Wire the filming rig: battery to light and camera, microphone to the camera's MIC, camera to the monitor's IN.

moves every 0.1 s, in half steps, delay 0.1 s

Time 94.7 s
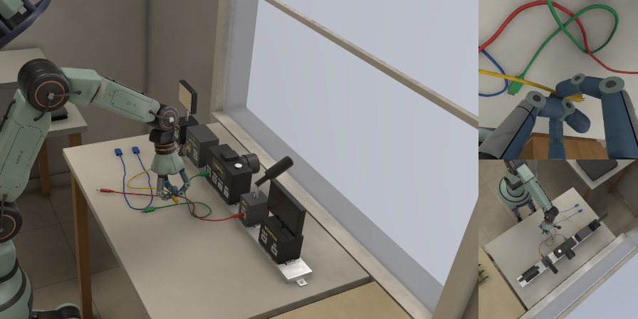C531 R471752601518597484558476422014t500527599i508501628m492501628e396654568

R472490599514448497500
R470492601512448495500
R470494603510448492500
R467496607506446492500
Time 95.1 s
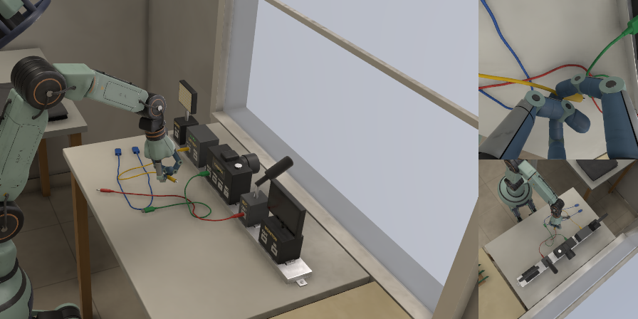C531 R465749623524597500583479448014t500527599i508501628m492501628e392653569

R467500607502446490500
R469502607500446490500
R469504609496448490500
R469506609494448490500
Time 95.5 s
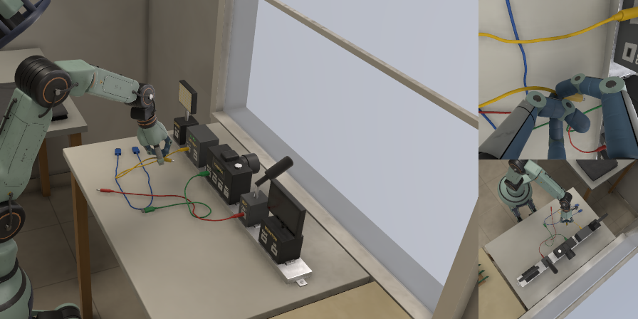C531 R458749647529595511595473485014t500527599i508501628m492501628e393655574

R467508609492448490500
R469508607490450490500
R469508607490450490500
R474512601490452490500
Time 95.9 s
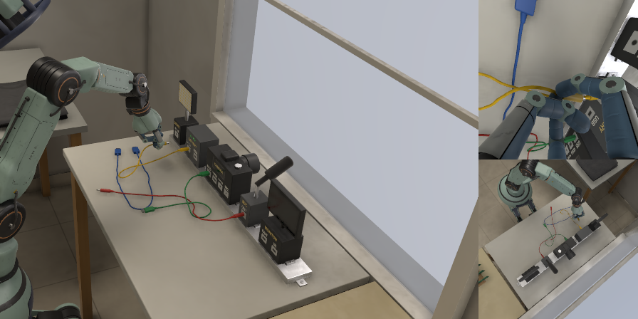C531 R452751671530594516591466523014t500527599i508501628m492501628e396660587

R490522582492464492500
R507534560496476494500
R514532537500488496500
R515524519
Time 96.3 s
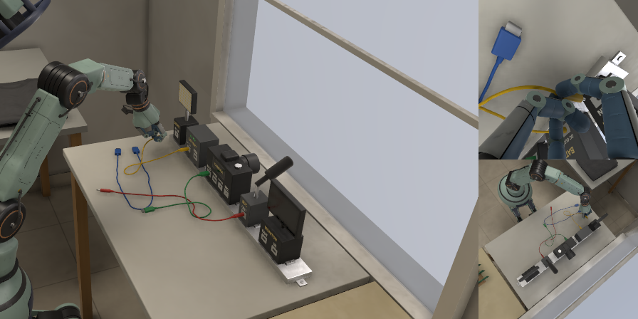C531 R451756687531593518581464546014t500527599i508501628m492501628e398669600

R510514506
hold
hold
hold
R508494502498500502500
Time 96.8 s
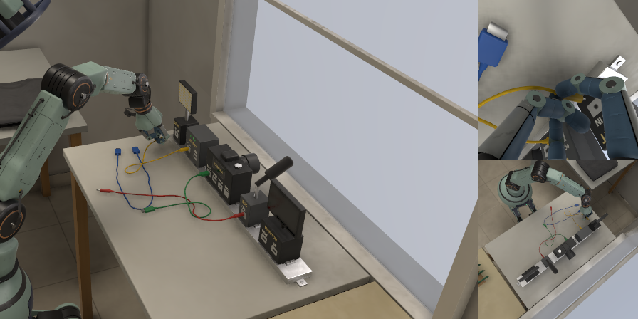C531 R453758688532593519581463546014t500527599i508501628m492501628e400671602

R516488505496500506500
R522486507496500506500
R522488509498500506500
R520494509498500502500
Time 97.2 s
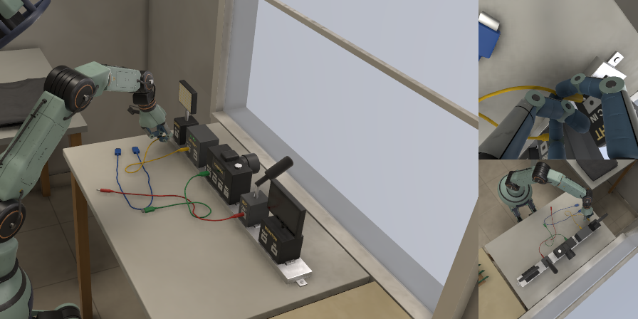C531 R455756689529594517582466547014t500527599i508501628m492501628e401673604

R520498509500500496500
R518500509504500490500
R516500509509500486500
R518498511511500484500
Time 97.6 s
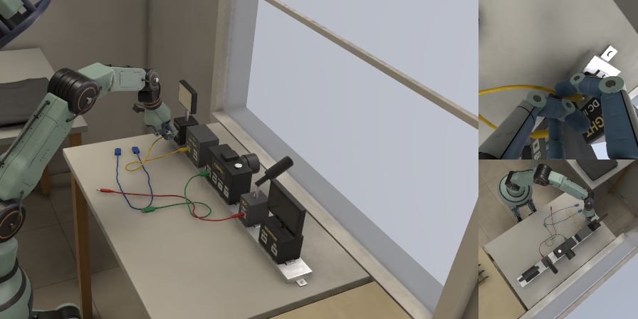C531 R459756691531594517581465547014t500527599i509499628m492499628e402675606

R519500513511500482500
R522500511509500482500
R522500511507500486500
R518500509504500492500t500501502
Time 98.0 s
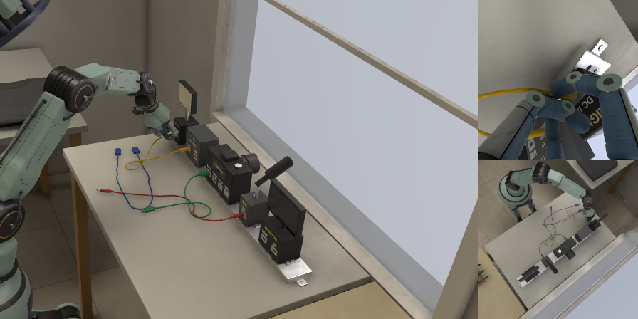C531 R462755693542588523576452544016t500527599i509495625m491495625e401673604

R510500506t500501503m509505498
R504500502m507504499
R496500498t500500499i493504499
R490500494i493504498m507504498
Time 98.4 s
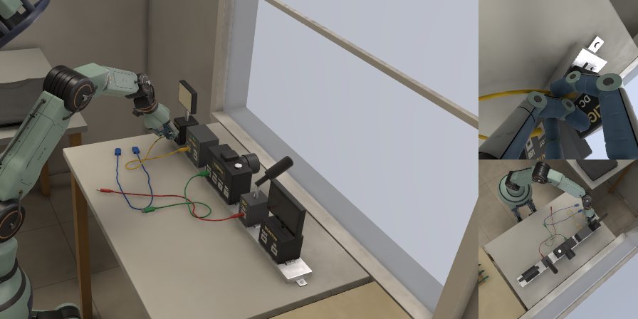C531 R462755693545586525574449543017t500528602i509494625m491494625e400673604

R486500491i493502496
R490500494
R494500496
hold
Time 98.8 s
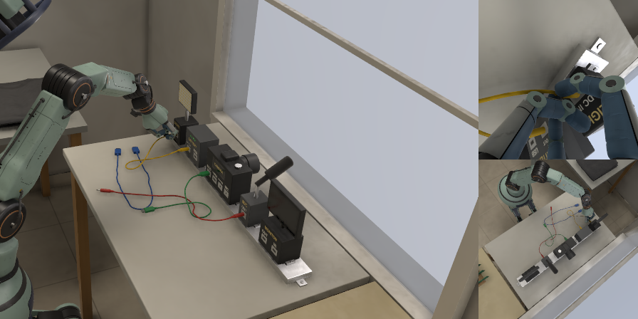C531 R461755692545586525574449543015t500528600i509500628m492500628e400671603

hold
R494488498t500477524i508508506m491509506
R492476496t500455531i510510506m489511506
R489460485500500504500t500458528i511511506m488512506
R485454475498502506500t500473513i504506502m495506502
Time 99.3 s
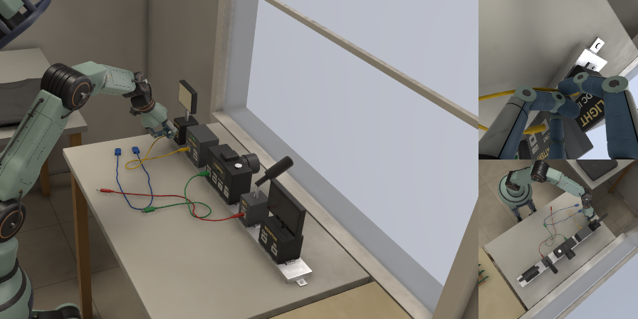C531 R460753692545586525574449543010t500509620i513505632m487506632e399670602

R480456461496504510500t500490504i500502500m500501500
R474466451493504514500i498499499m503498499
R480476457493504512500i498499499
R487486473496502508500
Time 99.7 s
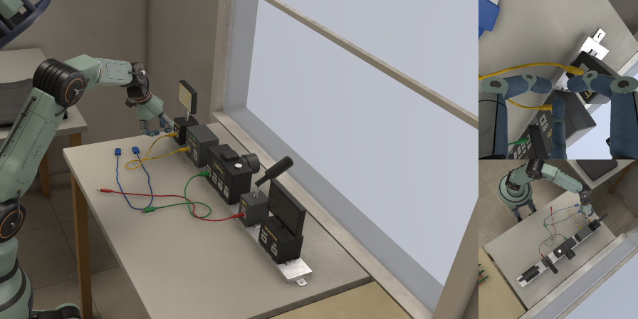C531 R455744684539590522579455543024t500482633i518510633m482511634e397664594

R495494488
R498498496498500502500
hold
hold
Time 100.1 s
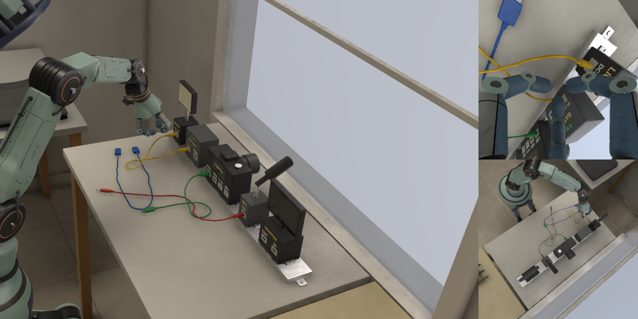C531 R453742680536591519580459543022t500482633i516510633m484509633e396663592

R502498492496492500500
R503498480494480498500
R505498466490466498500
R506498454484456497500
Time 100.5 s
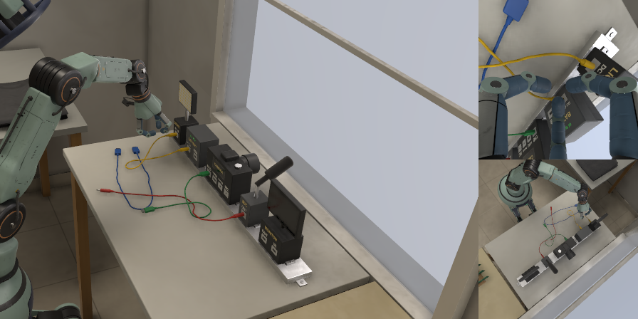C531 R454742678535592519577460550022t500482633i516510633m484509633e396662591

R508496450482450497500
R506498450484448497500
R506498448484448497500
R506498448484446497500
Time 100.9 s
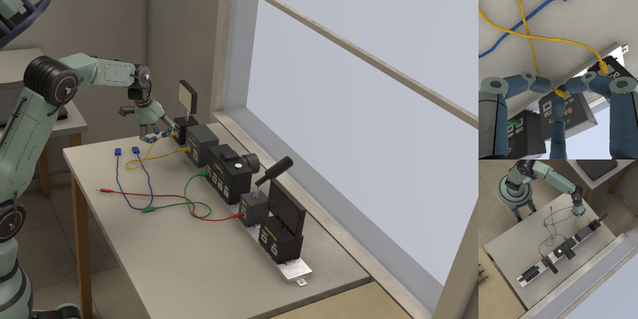C531 R455742668530593520553466578022t500482633i516510633m484509633e395658583

R508498450484446499500
R508498450486448499500
R508498448486448497500
R506500448486446499500
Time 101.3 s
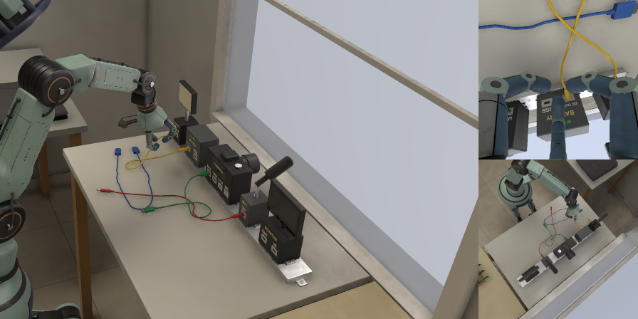C531 R456741657522595520518475595022t500482633i516510633m484509633e394656577

R506500450486446501500
R508502452488446501500
R508502452488446501500
R508502450488446503500
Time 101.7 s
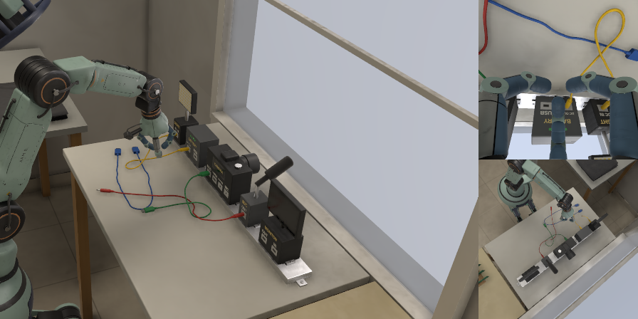C531 R457742646514597519479484596022t500482633i516510633m484509633e393654573

R508502452490448506500
R508504452490448506500
R508506452490446508500
R508506452492446510500
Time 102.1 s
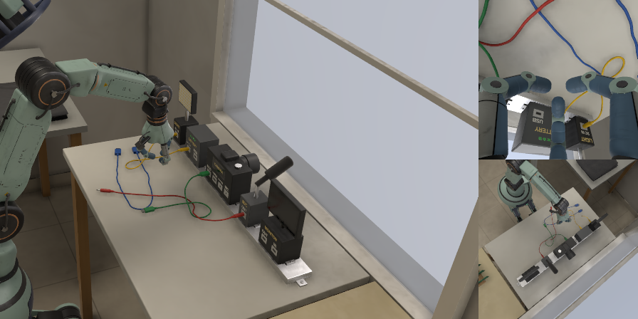C531 R458742635504599515443490582022t500482633i516510633m484509633e394654571

R508506452491446512500
R508506452493446512500
R508508454495446514500
R508508454495448514500
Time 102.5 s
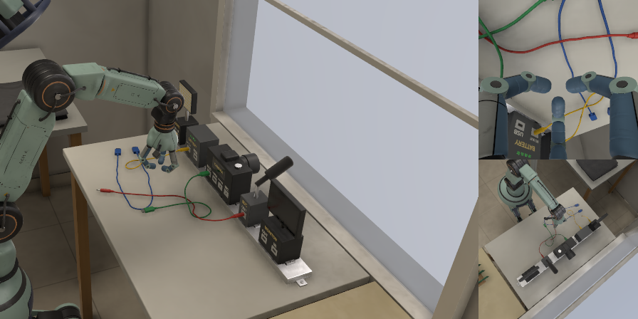C531 R459743624491599508416488553022t500482633i516510633m484509633e398656571

R508510454497448516500
R508510452499448518500
R508510452499448518500
R506510454501450518500
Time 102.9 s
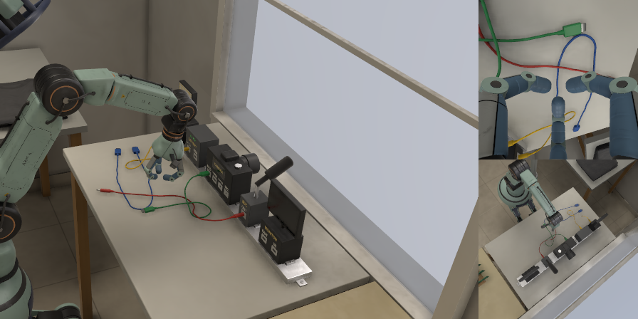C531 R461745614477597501404477517022t500482633i516510633m484509633e404659572

R506520458503454518500
R506528464505462516500
R503532478504476510500
R500530492500490504500
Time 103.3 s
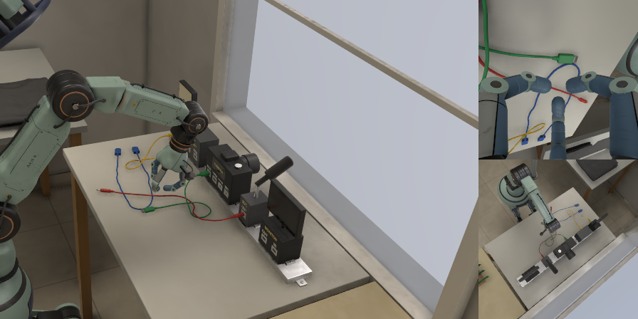C531 R462749605465593493408464484022t500482633i516510633m484509633e410663573

R500518498
R500506500
hold
hold
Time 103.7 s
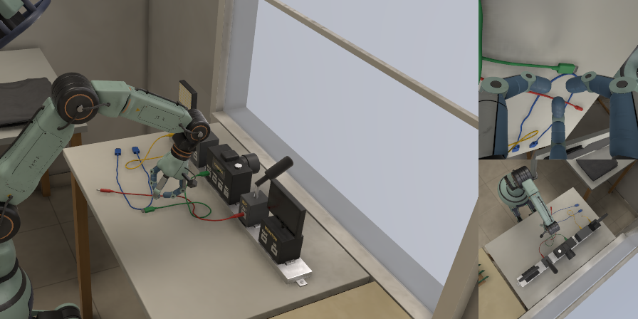C531 R462753603463593492409463480022t500482633i516510633m484509633e412664574

Rt500505504
Rt500515503
Rt500521495
Rt500526483
Rt500525480
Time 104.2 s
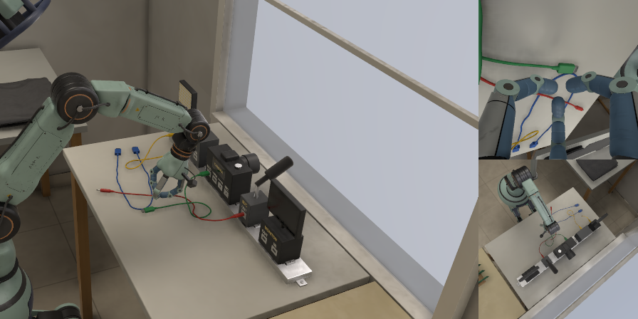C531 R462753603464593492409463480013t500495635i516510633m484509633e412664574

Rt500522479
Rt500517480
hold
hold
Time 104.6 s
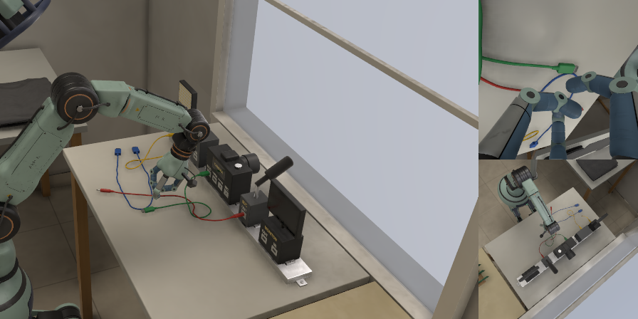C531 R462753603464593492409463480025t500523610i516510633m484509633e412664574

R500512500500498500500t500502497
R500526498
R498542498500498500500
R496552498500496500500
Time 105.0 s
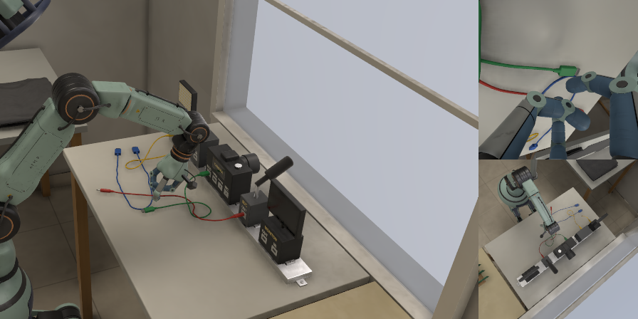C531 R462756603464593491409463479028t500528602i516510633m484509633e412665574

R498544500t500500501
R500530500
R500516498
Rt500499498
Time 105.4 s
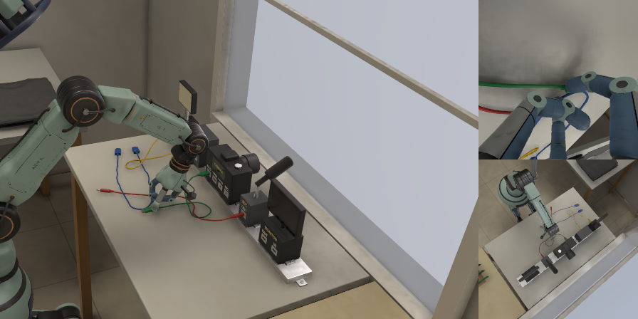C531 R461765603464593491410463478028t500528603i516510632m484509633e415667576

R498502500t500499497
hold
hold
hold
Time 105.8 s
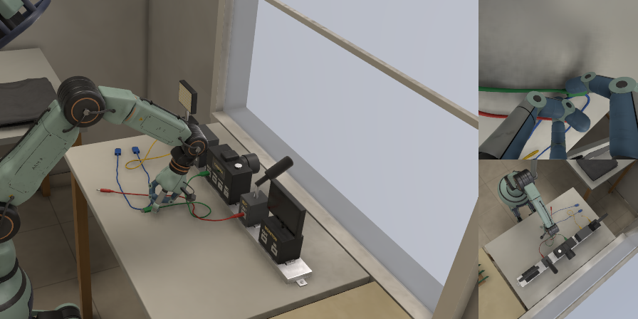C531 R461765603464593491410463478027t500528600i516510633m484509633e415667576

Rt500500501i493496502m507496502
Ri489493493m511493492
Rt500501502i489493491m512493491
Rt500501502i489493490m512493490
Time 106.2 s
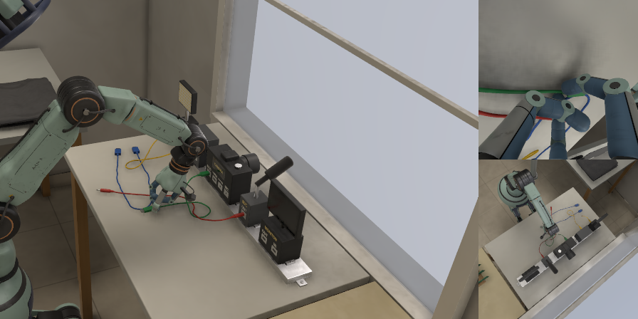C531 R461765603464593491410463478018t500528601i510505631m490505632e415667576

Ri489495490m511495490
Rt500500498i490495489m511495489
Ri489496489m511496489
Rt500499498i489497489m511497489
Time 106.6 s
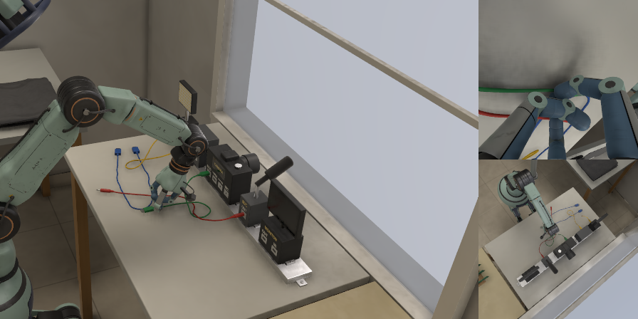C531 R461765603464593491410463478012t500528601i507500625m494499625e415667576

Ri488498489m512498489
hold
Rt500500501i488499489m512499489
hold
R500498500t500490514i504505508m496505508
R500490500t500463529i511509509m489509509
R500478502t500459528m489509508
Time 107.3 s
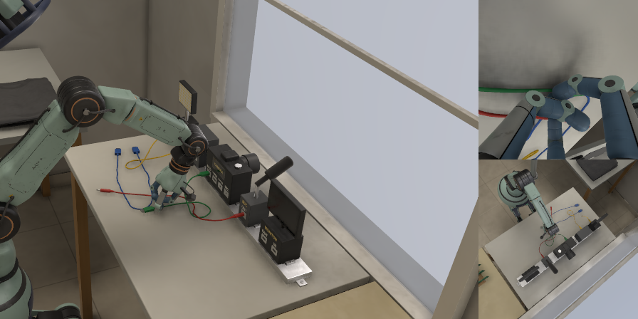C531 R461765603464593491410463478011t500526603i507498624m494498624e415667576

R498460504t500467519i507507504m493507503
R496450506500498500500t500482507i502505501m498505501
R492456506i500503501
R494472506500498502500
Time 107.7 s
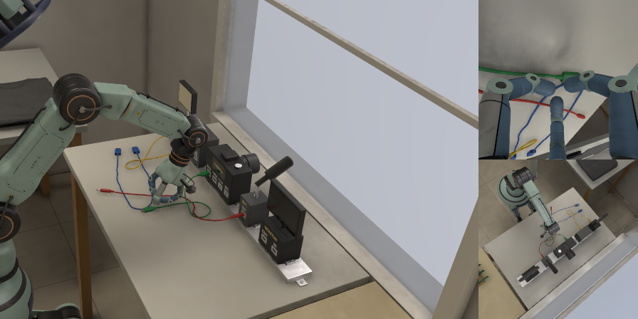C531 R461757604464593491410463477018t500486631i516508632m484508632e412665575

R498486504
hold
hold
hold
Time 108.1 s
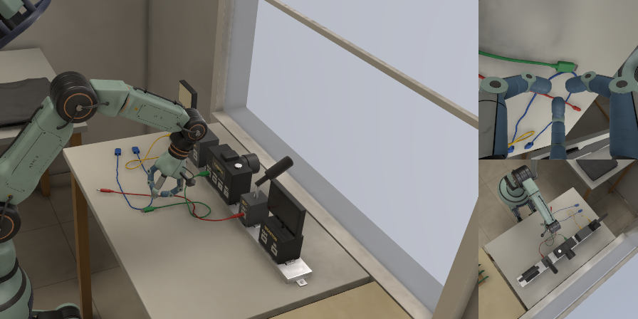C531 R460754604464593490410462477021t500482632i516509633m484509633e411664574

Rt500512507
Rt500517501
Rt500523491
Rt500526481
Rt500524479
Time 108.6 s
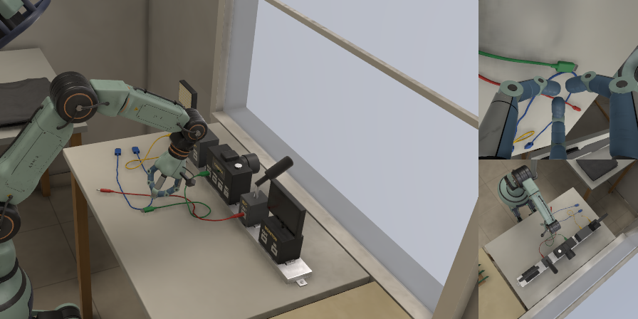C531 R460754604464593490410462477010t500498633i516509633m484509633e411664575

Rt500520478
Rt500514482
hold
hold
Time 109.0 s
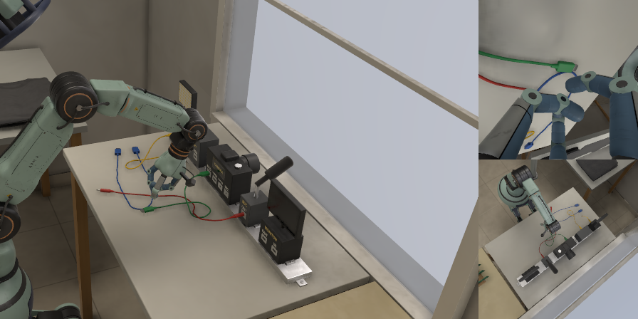C531 R460754604464593490410462477026t500525607i516509633m484509633e411664575

R500512498t500501497
R500526496
R502540494t500500499
R502548492500498498500t500500501
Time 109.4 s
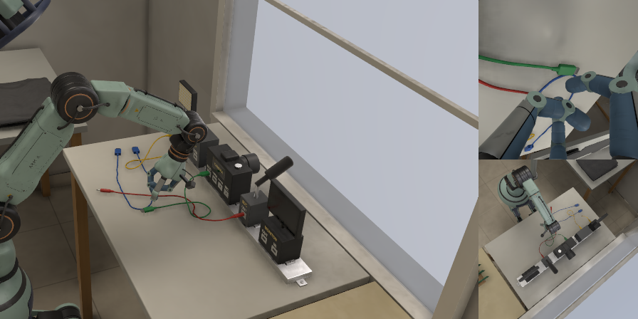C531 R460756604463593490410462477028t500528601i516509633m484509633e412664575

R500544494
R500528498
R500514500
Rt500500498
